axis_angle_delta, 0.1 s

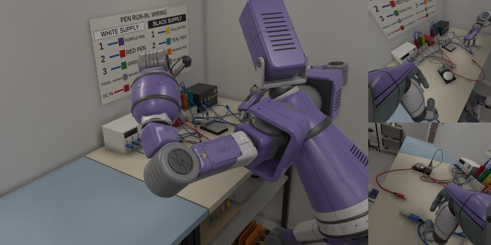R 350 -271 836, -24 13 -96, 48 88 0, 11, tips 17 28 106, 17 66 108, 7 43 74, -10 40 66. L 329 232 1052, -39 -19 -90, -82 52 25, 15, tips 17 -26 107, 17 -68 108, 6 -44 74, -10 -40 66. Base. Camera -254 974 1456, 56 -73 -40, -80 -60 -5

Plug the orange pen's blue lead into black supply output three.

right position: -0.8 0.4 -0.7; rotation: 0.00 0.00 1.00 0.5; gripper: 1.2; thumb: -0.1 0.0 0.0; index: 0.0 0.1 0.0; middle: 0.0 0.0 0.0; ring: 0.0 0.0 0.0
left position: 0.0 0.0 0.0; gripper: 1.5; thumb: 0.0 0.0 0.0; index: 0.0 0.0 0.0; middle: 0.0 0.0 0.0; ring: 0.0 0.0 0.0
base: 0.0 0.0 0.0
